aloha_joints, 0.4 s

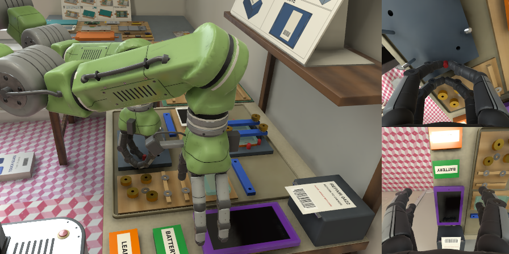R joints 28 13 61 38 123 144 5, 530 -438 120, 1 0 -100, 0 100 0, 126, tips 18 -74 147, 18 74 147, -18 74 147, -18 -74 147. L joints -47 23 32 48 134 128 -29, 447 -190 30, 1 0 -100, 86 -50 1, 6, tips 18 11 145, 18 -11 144, -18 -6 143, -18 5 142. Torso joints 688. Base. Camera 409 -824 512, 21 83 -52, 98 -21 5
[-0.816, 0.401, 0.558, 0.835, 2.337, 2.238, -0.513, 0.05, 0.018, 0.011, 0.145, 0.018, -0.011, 0.144, -0.018, -0.006, 0.143, -0.018, 0.005, 0.142, 0.491, 0.222, 1.063, 0.660, 2.146, 2.519, 0.082, 1.00, 0.018, -0.074, 0.147, 0.018, 0.074, 0.147, -0.018, 0.074, 0.147, -0.018, -0.074, 0.147, 0.688, 0.000, 0.000, 0.000]

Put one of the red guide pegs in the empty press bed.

[-0.813, 0.394, 0.566, 0.836, 2.333, 2.249, -0.522, 0.00, 0.018, 0.010, 0.144, 0.018, -0.009, 0.144, -0.018, -0.005, 0.142, -0.018, 0.003, 0.142, 0.491, 0.222, 1.065, 0.659, 2.145, 2.520, 0.082, 1.00, 0.018, -0.074, 0.147, 0.018, 0.074, 0.147, -0.018, 0.074, 0.147, -0.018, -0.074, 0.147, 0.688, 0.000, 0.000, 0.000]
